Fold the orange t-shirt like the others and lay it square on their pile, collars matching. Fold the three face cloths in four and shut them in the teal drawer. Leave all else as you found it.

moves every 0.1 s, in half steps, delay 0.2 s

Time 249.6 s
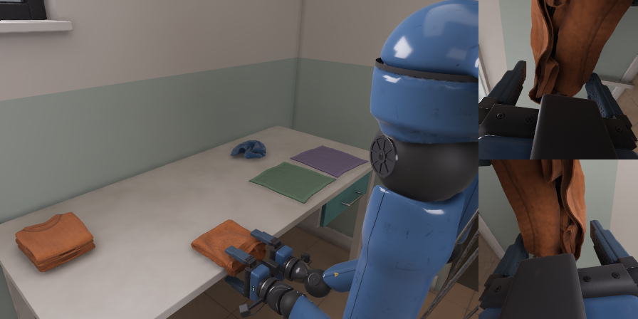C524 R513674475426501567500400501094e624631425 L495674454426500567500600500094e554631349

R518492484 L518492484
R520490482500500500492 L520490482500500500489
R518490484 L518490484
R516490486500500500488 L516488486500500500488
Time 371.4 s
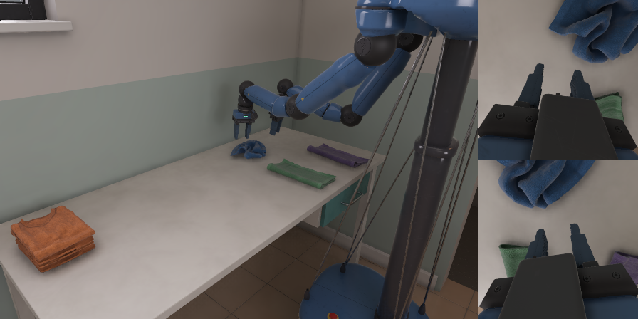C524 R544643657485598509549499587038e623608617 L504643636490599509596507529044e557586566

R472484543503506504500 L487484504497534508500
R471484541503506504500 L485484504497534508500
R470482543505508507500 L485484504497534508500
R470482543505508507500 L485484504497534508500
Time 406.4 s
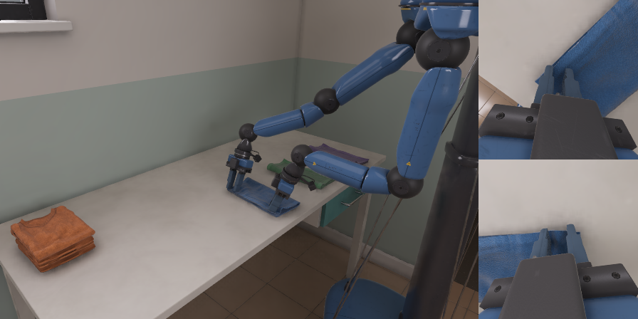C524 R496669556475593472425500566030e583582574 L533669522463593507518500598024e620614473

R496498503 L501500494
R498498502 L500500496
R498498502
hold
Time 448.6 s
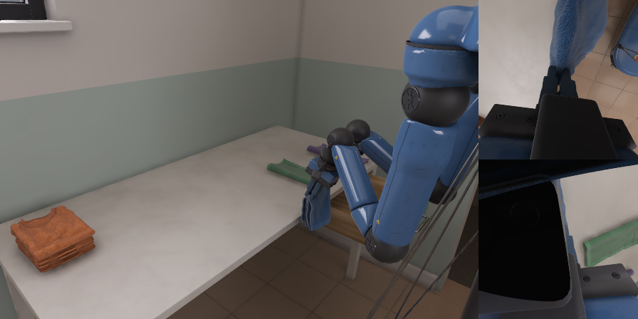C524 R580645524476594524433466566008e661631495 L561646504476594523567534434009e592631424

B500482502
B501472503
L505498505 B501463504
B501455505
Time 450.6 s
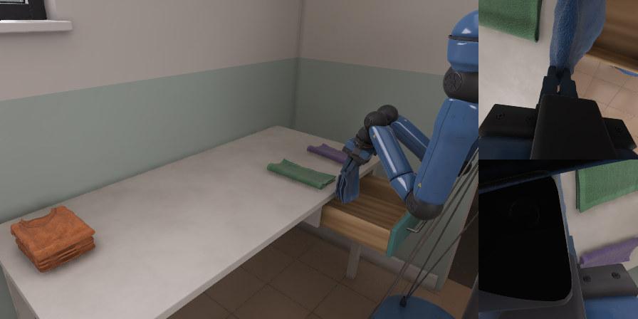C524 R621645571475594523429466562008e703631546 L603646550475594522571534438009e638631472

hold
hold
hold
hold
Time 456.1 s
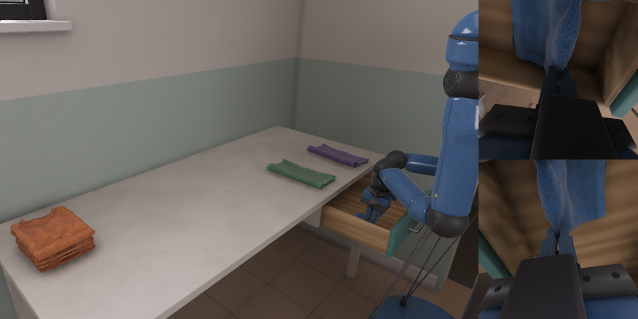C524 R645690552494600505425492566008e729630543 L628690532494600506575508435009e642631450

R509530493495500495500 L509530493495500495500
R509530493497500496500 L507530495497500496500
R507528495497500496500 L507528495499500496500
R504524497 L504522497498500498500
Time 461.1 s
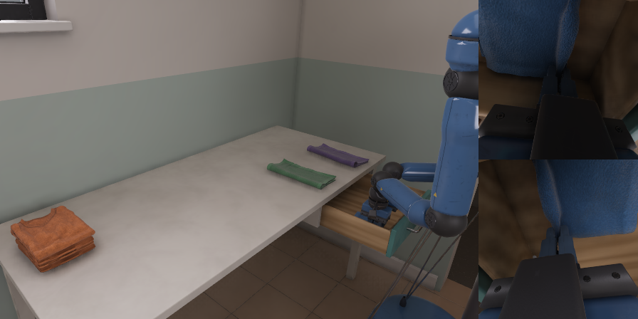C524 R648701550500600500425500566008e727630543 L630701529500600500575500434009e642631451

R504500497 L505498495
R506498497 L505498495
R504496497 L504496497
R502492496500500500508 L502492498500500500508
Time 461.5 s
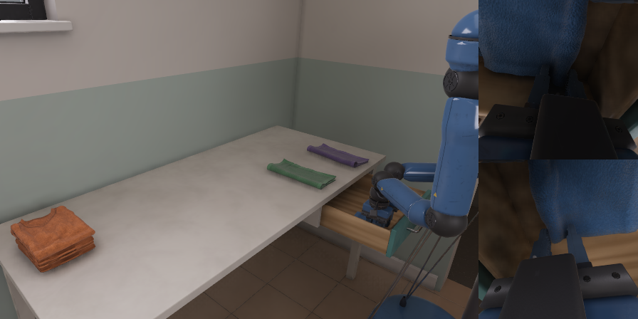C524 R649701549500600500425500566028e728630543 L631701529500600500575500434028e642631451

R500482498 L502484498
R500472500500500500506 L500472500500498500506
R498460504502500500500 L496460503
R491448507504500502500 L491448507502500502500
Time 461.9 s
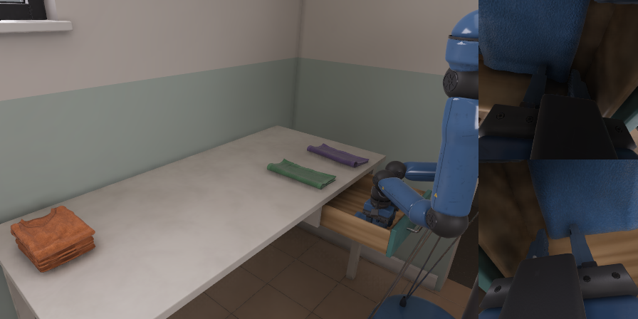C524 R650699549500600500425500566036e729630543 L632699528500600500575500434036e642631450

R484438514503500504500 L484438514503502504500
R477432519505500507500 L477434519505500507500
R473438521505500507500 L475438521505500507500
R475450519505500507500 L475448519505500507500
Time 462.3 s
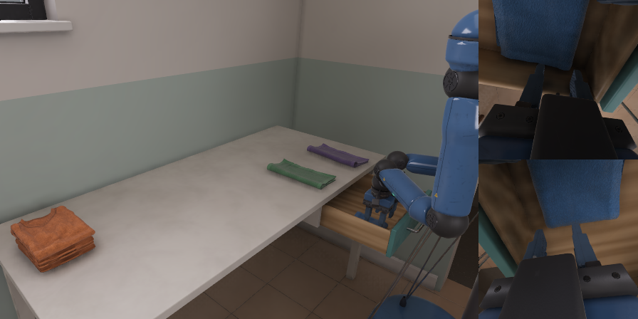C524 R648688550498600502425497566042e729630543 L630688530498600502575502434042e642631450

R486472512 L484470514
R495490505
hold
hold
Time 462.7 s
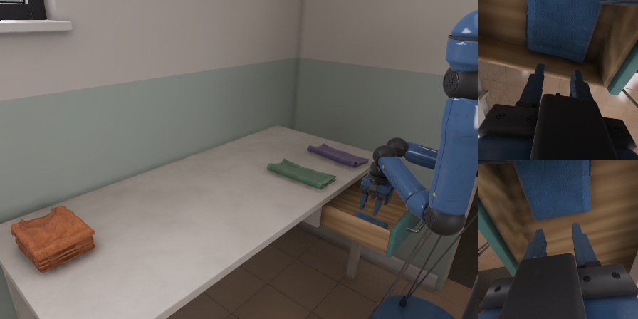C524 R643677554493600506425491566042e726630543 L625677534494600505575508434042e642631453

hold
hold
R491480507502500502500 L491478507502500502500
R480458518504500502500 L480456516503500504500
R468442528505500505500 L468442528505500505500
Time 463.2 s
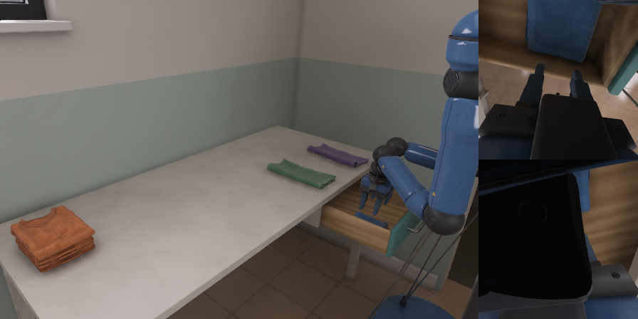C524 R643677554493600506425491566042e726631543 L625677534494600505575508434042e642631453

R457436535505500507500 L457436537507500507500
R448444542503500504500 L448442544505500507500
R444456547504500502500 L444454547
R439464553 L439464551
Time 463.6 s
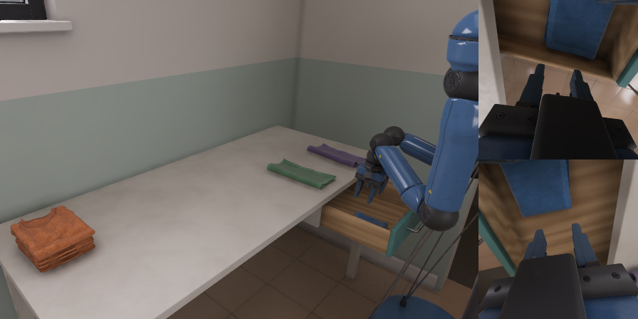C524 R636665560489599509426486565042e718631543 L618665540490599510574514435042e641632460

R435470556 L435470554
R430474558 L430474558
R428480558 L428478560
R428486558500500498500 L430486560
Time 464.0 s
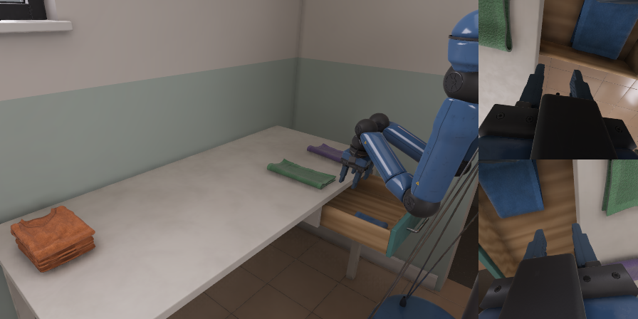C524 R623657572488599510426484565042e701631547 L605656551489599510574515435042e636631476

R430492558498500498500 L432494558500500500500
R433498556496500498500 L433498556498500498500
R435500556497500496500 L433500556497500496500
R432502558497500496500 L433502556495500493500
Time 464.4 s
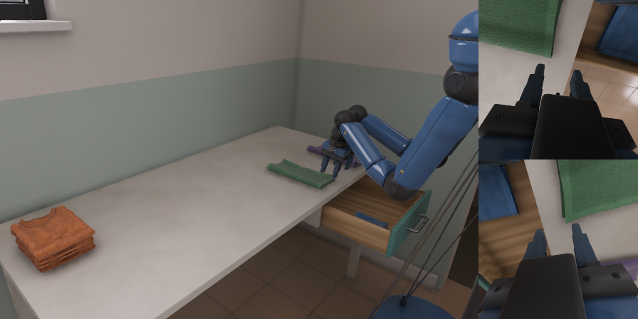C524 R607653585490599510425486565042e683626555 L590653565489599510574514435042e627626492

R433506556495500495500 L433504556495500493500
R433510556495502495500 L435508556495500495500
R435510554497500496500 L437512557497500496500
R448510544497500496500 L448512544499500496500
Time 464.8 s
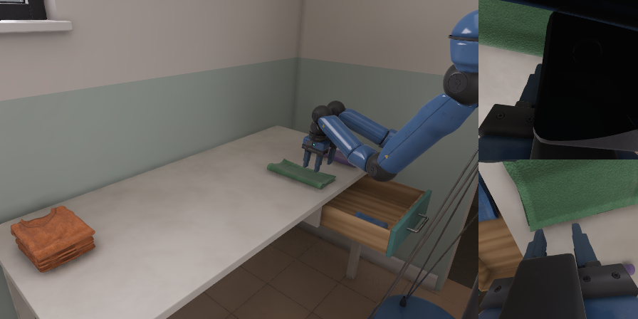C524 R593654598494600506425492566042e666617564 L574654578494600505575508434042e616616507

R466508528 L466508528498500498500
R484504512500500500500 L484504514
hold
hold
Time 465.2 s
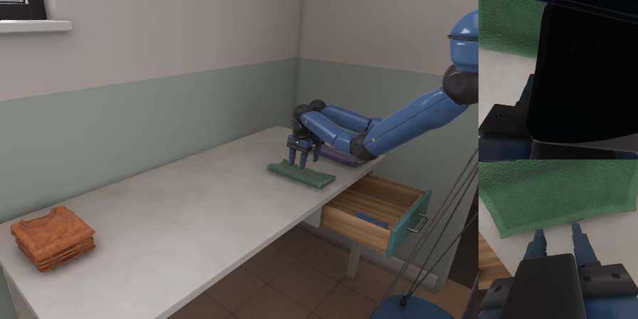C524 R581657608498600502425497566042e654605572 L563657588498600502575503434042e606604518

hold
R496508503500502500500 L495508505
R493518507498502498500 L491518511498502498500
R493524509496504498500 L488524513497504496500
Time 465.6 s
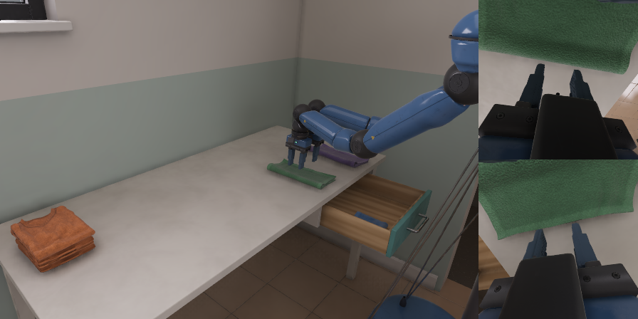C524 R581657609498600503425496566042e654605572 L563657588497600503575504434042e606604519

R491530509496506498500 L490532513497506496500
R493534507 L493534509
R498534504 L496534503500502500500
R500528500500500500500 L498528502
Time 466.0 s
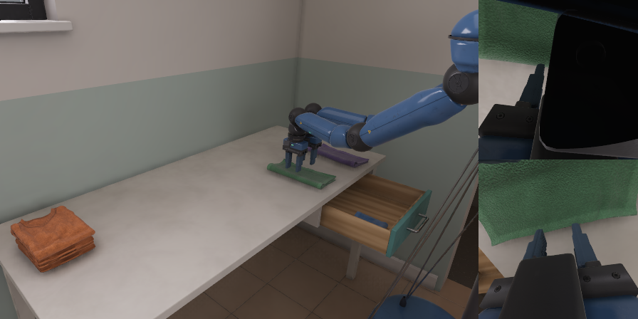C524 R579662611500600500427499568042e651601575 L560662591500600500573500432042e603598523

R500518500 L500518500
R498508500 L502508500
R500502500 L500502500
L500500500
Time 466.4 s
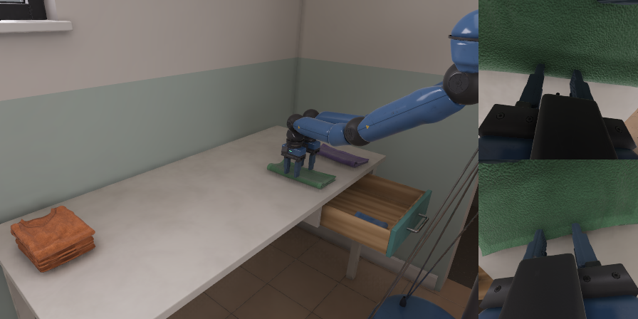C524 R578669611500600500427500569042e649599576 L560669592500600500572500431042e602595525

hold
R500500498
R500506498 L500506500
R500512500 L500512500
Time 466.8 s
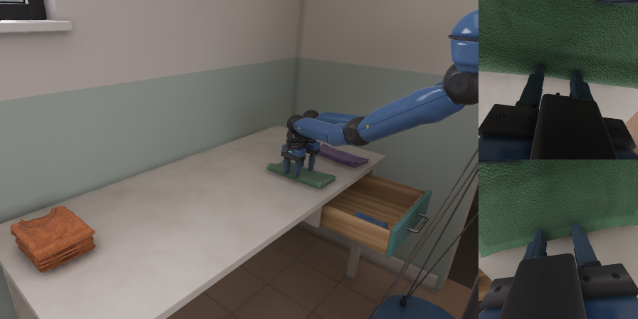C524 R578669611500600500427500569042e649599576 L560669592500600500572500431042e602595525

R500510500 L500512500
R500506500 L500508500
R500504500
R500504500500502500495 L500502498500500500495
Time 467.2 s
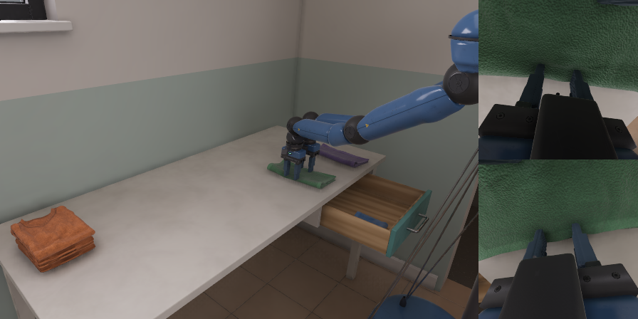C524 R578671611500600500427500569042e649599576 L560671592500600500572500431042e601594526

L500504498
R500504500 L500506500
R500506500 L500506500
hold
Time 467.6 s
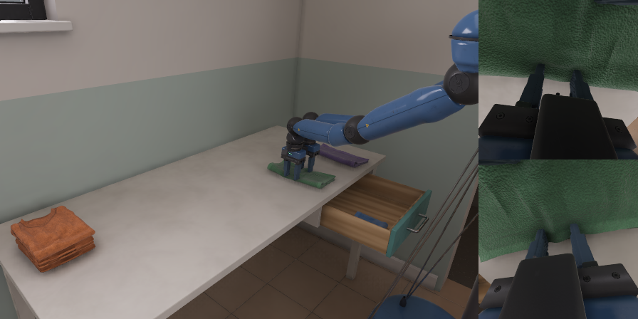C524 R578671611500600500428500569037e649598576 L560671592500600500572500431038e601594526

L500506498
R500506500500500500496 L500508500498500500496
hold
R502506500500500500495 L502508498500500500495
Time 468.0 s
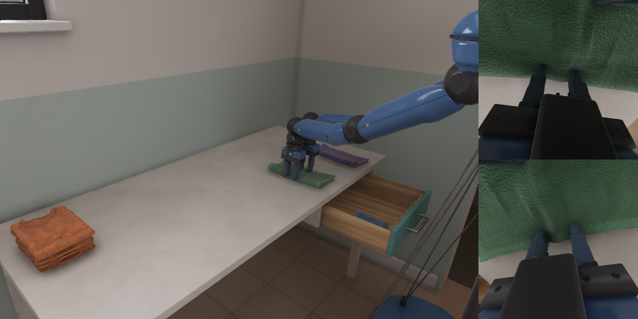C524 R578671611500600500428499569033e649598576 L560672592500600501572501431033e601593526

hold
R502506500498500498496 L500508498500500498496
hold
R500508500500500500495 L500508498498500500495
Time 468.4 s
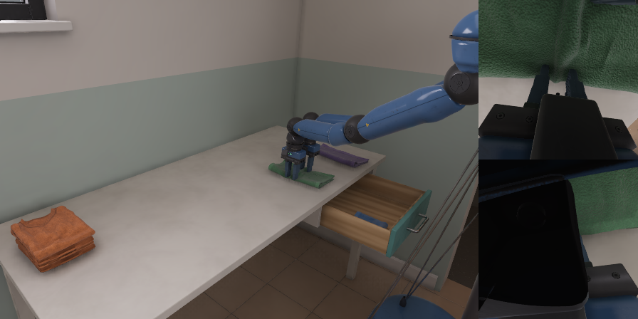C524 R578672611499600500428499569025e649598576 L560672592500600501572501431025e601593526

hold
R502508500500500500496 L500508498498500500495
hold
R500508500500500498495 L500508498500500500494
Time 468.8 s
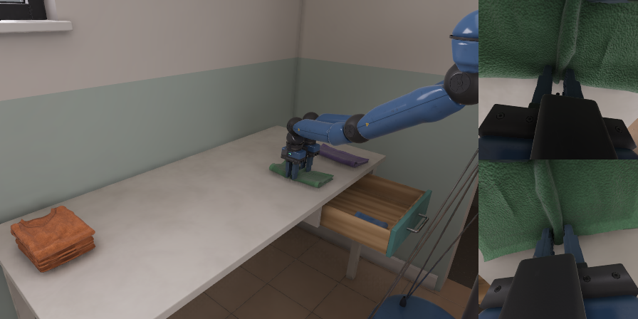C524 R578672611499600500428499569017e649598576 L560672592500600500572501431017e601593526

L500506498
R502508500500500498496 L500508498498500500495
hold
R502508500500500500495 L500508496498500498496
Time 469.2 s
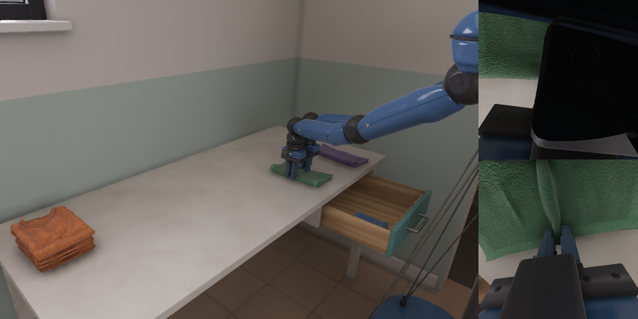C524 R578672611500600500428499569011e648598576 L560671592499600501572501431010e601593526

R502510500
R502510500498500500495 L500510496
R502510500498500498495
R502510500500500498500
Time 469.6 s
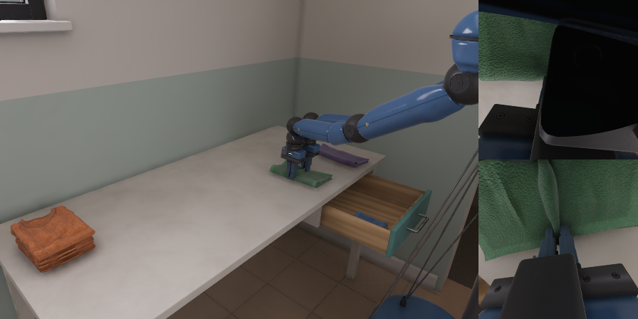C524 R578672611499600500428499569009e649598576 L560671592500600501572500431009e601593526

hold
hold
R502508500
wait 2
R502494500500500500500 L500496496500500502500
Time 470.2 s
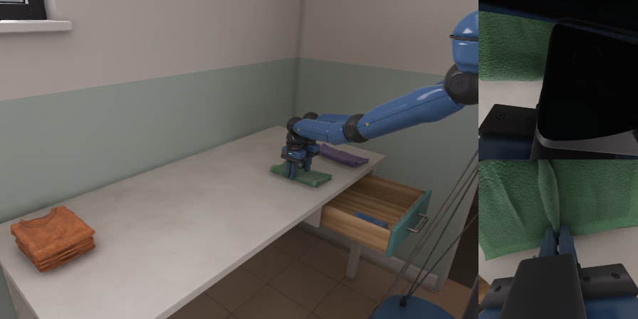C524 R578672611499600500428499569009e648598576 L560671592500600501572501431009e601593526

R502478500502500500500 L500480496
R500460500504500502500 L500462498501500504500
R500446500505500505500 L500446500503500506500
R504442499505500505500 L502442498503500506500
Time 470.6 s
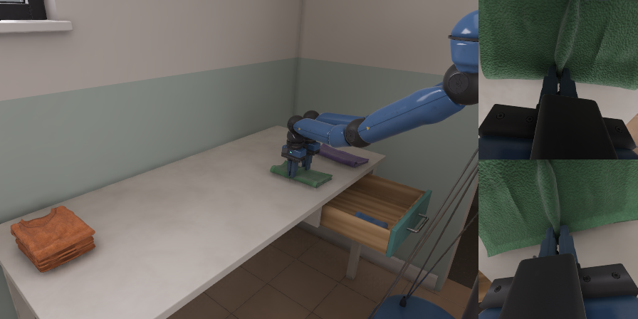C524 R578668611499600501428498569009e650600575 L559668592499600501572502431008e602596524

R504442499505500505500 L502442496503500504500
R504442497507500507500 L505442495507500507500
R507440495509500509500 L509442493509500509500
R513440490509500509500 L514440488509500511500
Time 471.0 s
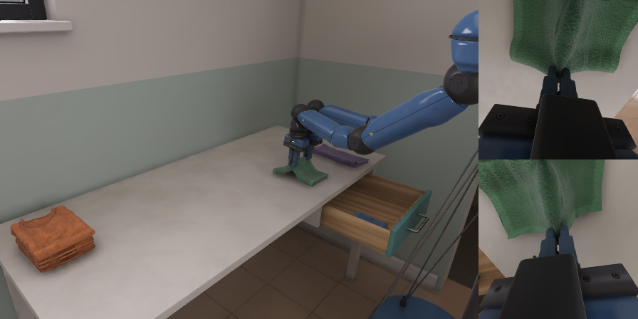C524 R579655611495600506428492569009e653604573 L560655591494600505572507431008e605601521

R518442484509500511500 L518442484511500511500
R523454479511498511500 L523452481511500511500
R525466477511498509500 L525464477509500511500
R527478475507500507500 L527478475507498509500
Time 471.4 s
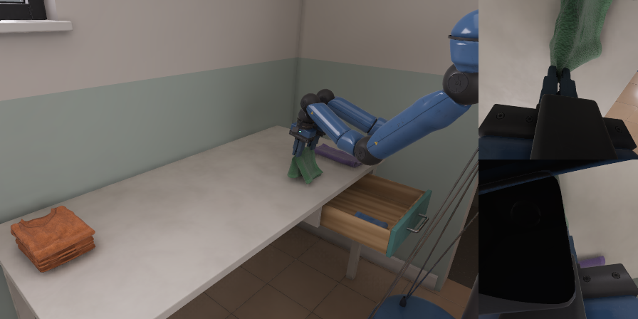C524 R582642608486598513429481568009e658609569 L563643588486598513571519432008e609608516

R530488473505500505500 L532490472505498507500
R534494468503498504500 L536494468503500504500
R539494465503498504500 L541494465503500504500
R543494461505500505500 L543494461503498504500
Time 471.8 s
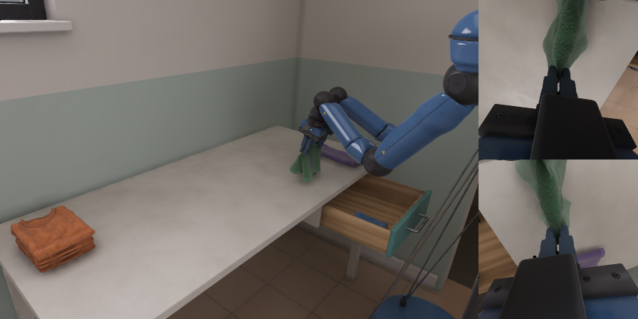C524 R588638602481596518430474566009e664616564 L570638582480596518570527434008e615615509

R545494459505500505500 L546494457503498504500
R545496459503498504500 L545496459505500505500
R543498459503498504500 L545498461503500504500
R543500461 L543500461501498504500
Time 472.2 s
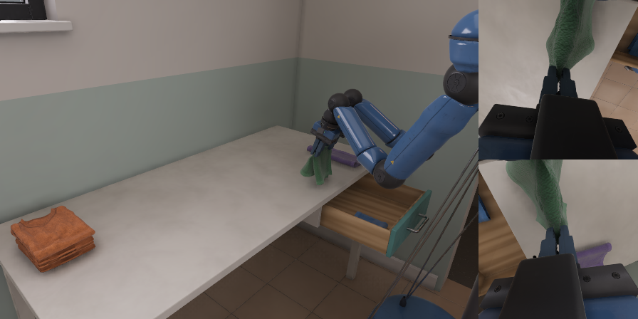C524 R597637593477595522430468564009e674622558 L579637573477595521570531436008e622621501

R541502465 L541502463502498502500
R539506465500498500500 L541506463
R541512465 L541512463
R541516463 L541516463500498500500
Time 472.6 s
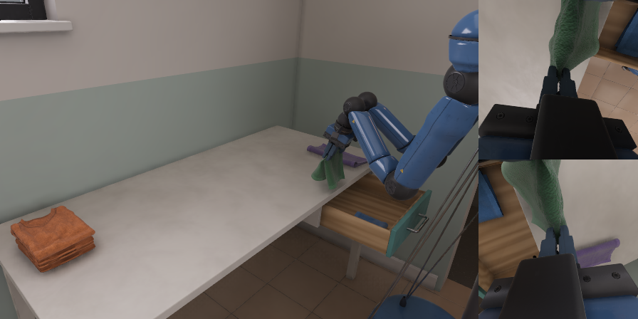C524 R607637585475594523430466563009e683627553 L589637564474594522570534437008e629626491

R539518463 L541518463
R539520465 L541522463
R538522467500498500500 L539522465
R530520473 L530518473
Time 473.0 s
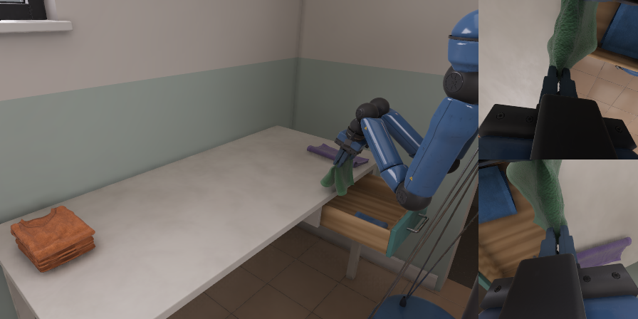C524 R616641576475594523430466563009e694630549 L598641556474594522570534438008e634630481

R520514482 L518514482500498500500
R509506491 L509508491
hold
hold
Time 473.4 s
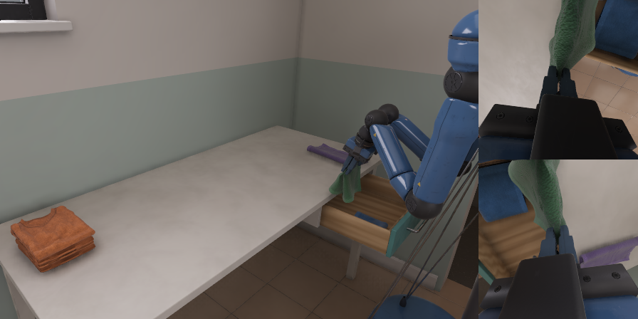C524 R622644571475594522429466562009e703631546 L604644550474594522571534438008e638631473

hold
hold
B500498500
B500491500
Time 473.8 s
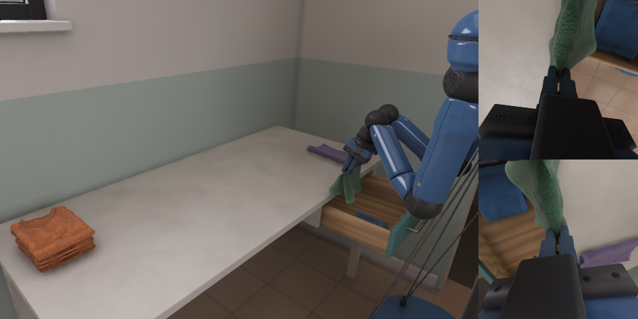C524 R621644571475594522429467562009e703631546 L604645551474594522571534438008e638631472

B500479500
B499466500
B499456500
R509500507 B499452499
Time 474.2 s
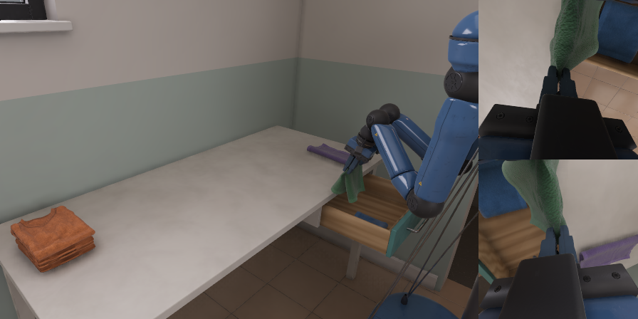C524 R625644575475594523429466562009e706631549 L607645554475594522571534438008e641631475

B499453499
B499458500
B499466500
B499477500
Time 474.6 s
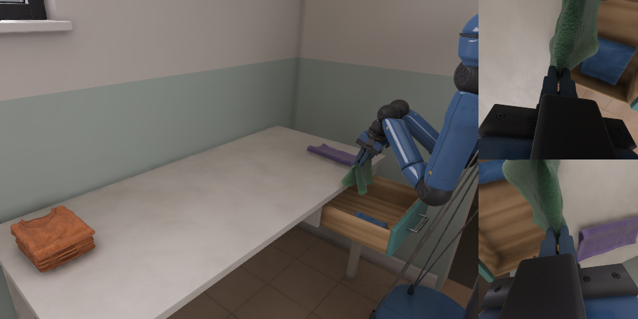C524 R641645592475594522430466563009e720631564 L623644571474594522570534438008e654631491

B500490500
hold
hold
hold
